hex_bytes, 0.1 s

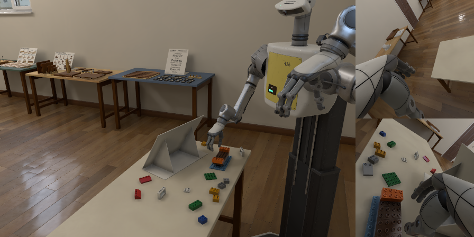R 218 805 1669, 0 100 -3, -79 -2 -61, 56, tips 13 15 134, 25 86 136, 7 87 135, -11 44 71. L 317 250 749, 0 100 0, 95 0 32, 104, tips 9 10 133, 25 -112 135, 6 -113 135, -11 -113 131. Base. Camera 917, -1 34 94, 100 2 0

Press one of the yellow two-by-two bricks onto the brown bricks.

77878D8037F57FA8CE77A800800800800800800800800800800800800800800800800800800000800800800800800800800800800800800800800800800
